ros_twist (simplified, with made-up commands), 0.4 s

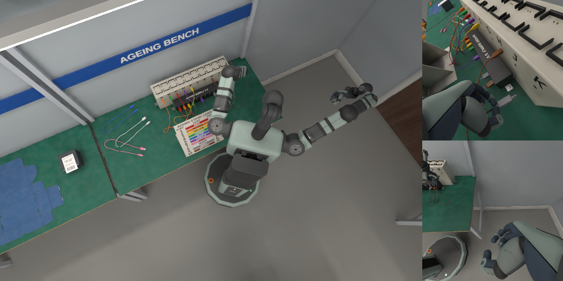R 446 -427 1153, -56 43 -71, 82 18 -55, 10, tips 15 24 91, 14 56 92, 5 36 62, -8 34 55. L 558 220 925, 48 -12 -87, 67 -59 45, 0, tips 14 -30 91, 16 -43 92, 5 -37 53, -8 -37 47. Base. Camera -405 157 2523, 29 5 -95, 24 -97 2

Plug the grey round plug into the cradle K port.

right_twist: {linear: {x: 0.000, y: 0.000, z: 0.000}, angular: {x: 0.00, y: 0.00, z: 0.00}}
right_gripper: {position: 0.010}
right_thumb: {thumb_x: 0.000, thumb_y: 0.000, thumb_z: 0.000}
right_index: {index_x: 0.000, index_y: 0.000, index_z: 0.000}
right_middle: {middle_x: 0.000, middle_y: 0.000, middle_z: 0.000}
right_ring: {ring_x: 0.000, ring_y: 0.000, ring_z: 0.000}
left_twist: {linear: {x: 0.011, y: 0.005, z: -0.001}, angular: {x: 0.00, y: 0.02, z: 0.02}}
left_gripper: {position: 0.000}
left_thumb: {thumb_x: 0.000, thumb_y: 0.000, thumb_z: 0.000}
left_index: {index_x: 0.000, index_y: 0.000, index_z: 0.000}
left_middle: {middle_x: 0.000, middle_y: 0.000, middle_z: 0.000}
left_ring: {ring_x: 0.000, ring_y: 0.000, ring_z: 0.000}
cmd_vel: {linear: {x: 0.000, y: 0.000}, angular: {z: 0.000}}
